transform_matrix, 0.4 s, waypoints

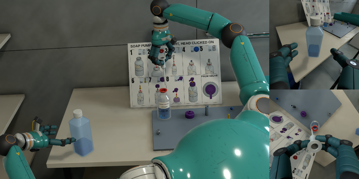R 593 -246 1073, 0 -1 -100, -11 99 -1, 10, tips 0 -16 129, 12 11 131, -12 11 131. L 608 229 931, 22 -90 -37, -97 -23 -1, 90, tips 0 54 145, 12 -53 147, -12 -53 146. Base. Camera -578 674 1768, 73 -48 -48, -58 -81 -7
right matrix: -0.993 -0.114 0.002 0.593 -0.114 0.993 -0.010 -0.246 -0.001 -0.010 -1.000 1.073; gripper: 0.010; thumb: 0.000 -0.016 0.129; index: 0.012 0.011 0.131; middle: -0.012 0.011 0.131
left matrix: 0.077 -0.972 0.220 0.608 -0.365 -0.233 -0.901 0.229 0.928 -0.011 -0.373 0.931; gripper: 0.090; thumb: 0.000 0.054 0.145; index: 0.012 -0.053 0.147; middle: -0.012 -0.053 0.146
base: 0.000 0.000 0.000

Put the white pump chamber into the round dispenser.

right matrix: -0.993 -0.114 -0.019 0.595 -0.115 0.991 0.064 -0.242 0.012 0.066 -0.998 1.066; gripper: 0.000; thumb: 0.000 -0.012 0.127; index: 0.012 0.007 0.128; middle: -0.012 0.007 0.129
left gripper: 0.091; thumb: 0.000 0.055 0.146
